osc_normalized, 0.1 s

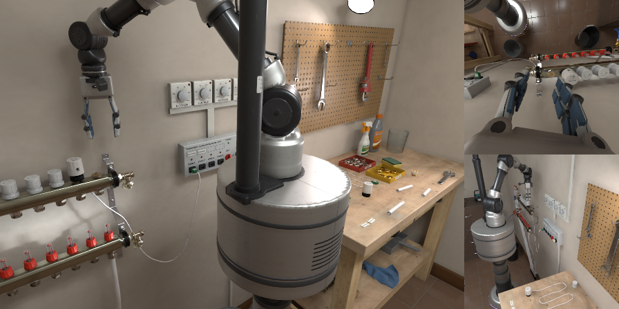R 426 317 434, 0 -1 -100, 32 95 -1, 58. Camera -477 547 689, 73 -58 -36, -62 -79 2

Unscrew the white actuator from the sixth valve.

[0.034, 0.142, -0.036, 0.001, -0.001, -0.025, 0.04]
